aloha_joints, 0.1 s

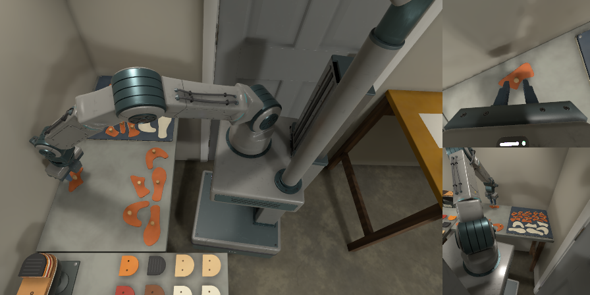R joints -37 55 -27 86 28 35 13, 653 185 852, 19 -4 -98, -22 -98 0, 28. Torso joints 551. Base. Camera 159 539 1687, -1 -55 -84, -99 -11 8
[-0.645, 0.965, -0.476, 1.508, 0.493, 0.610, 0.224, 0.26, 0.551, 0.000, 0.000, 0.000]

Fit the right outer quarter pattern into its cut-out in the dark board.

[-0.643, 0.968, -0.473, 1.509, 0.494, 0.606, 0.221, 0.26, 0.551, 0.000, 0.000, 0.000]
